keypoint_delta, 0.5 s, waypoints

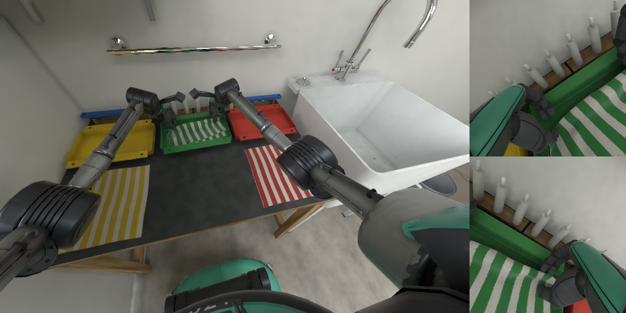R -73 459 574, -10 99 -1, -24 -1 97, 21, tips 15 30 124, 24 64 125, 6 67 126, -10 40 66, -21 39 59. L -248 461 526, 9 100 3, 23 1 -97, 21, tips 15 -30 124, 24 -64 125, 6 -67 125, -10 -41 65, -21 -39 59. Base. Head -14 42. Camera 500, 3 79 62, 100 -4 0

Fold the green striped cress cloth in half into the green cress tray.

R502477493502500489498500510t500492500i500507500m500504499r500500500l500500500 L499478494506500489501500512t500508500i500492500m500495500r500501500l500499499 B500500500
